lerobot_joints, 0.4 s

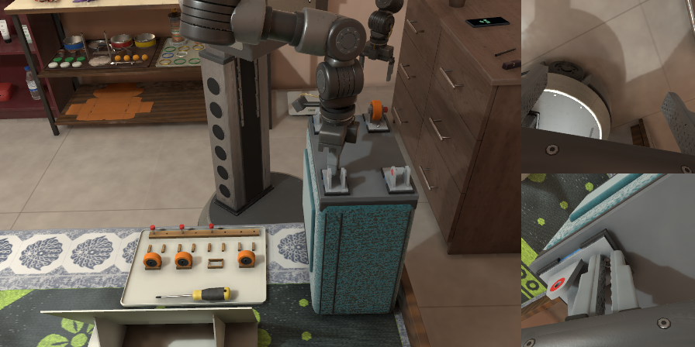R joints 110 43 -117 102 -74 11 125, 523 -346 905, 1 0 -100, -38 93 -1, 8. L joints 56 96 -124 123 -25 -26 11, 131 525 674, 0 -1 -100, 100 4 0, 110. Torso joints 674. Base. Camera 966 -1043 1521, -54 58 -61, 74 67 -4
{"right_j1.pos": 109.9, "right_j2.pos": 43.4, "right_j3.pos": -117.4, "right_j4.pos": 102.0, "right_j5.pos": -73.9, "right_j6.pos": 10.8, "right_j7.pos": 124.5, "right_grip.pos": 7, "left_j1.pos": 56.3, "left_j2.pos": 96.2, "left_j3.pos": -123.9, "left_j4.pos": 122.5, "left_j5.pos": -25.4, "left_j6.pos": -26.1, "left_j7.pos": 10.7, "left_grip.pos": 100, "t1.pos": 673.6, "forward.pos": 0.0, "left.pos": 0.0, "turn_left.pos": 0.0}

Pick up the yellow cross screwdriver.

{"right_j1.pos": 112.5, "right_j2.pos": 43.0, "right_j3.pos": -119.3, "right_j4.pos": 102.5, "right_j5.pos": -73.3, "right_j6.pos": 12.4, "right_j7.pos": 124.8, "right_grip.pos": 16, "left_j1.pos": 56.3, "left_j2.pos": 96.5, "left_j3.pos": -123.8, "left_j4.pos": 122.7, "left_j5.pos": -25.5, "left_j6.pos": -26.0, "left_j7.pos": 10.6, "left_grip.pos": 100, "t1.pos": 672.5, "forward.pos": 0.0, "left.pos": 0.0, "turn_left.pos": 0.0}
